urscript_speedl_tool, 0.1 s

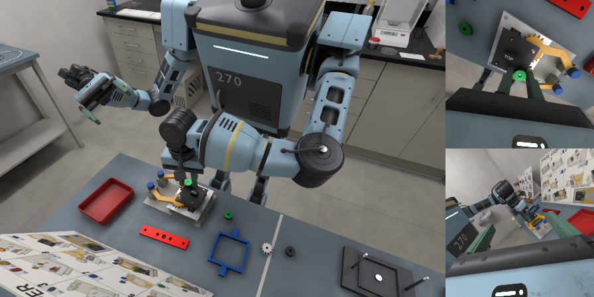R -327 387 578, 73 7 -68, -65 40 -65, 110. L -98 546 420, 1 100 0, -98 1 18, 28. Base. Camera 618, 0 70 72, 100 -1 0

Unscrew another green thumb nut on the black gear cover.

speedl(in_tool([0.000, 0.000, 0.000, 0.00, 0.00, 0.00]), a=5) # right
rq_move(0) # right
speedl(in_tool([-0.002, -0.001, 0.006, 0.02, 0.02, 2.07]), a=5) # left
rq_move(190) # left
set_base([0.000, 0.000, 0.00])
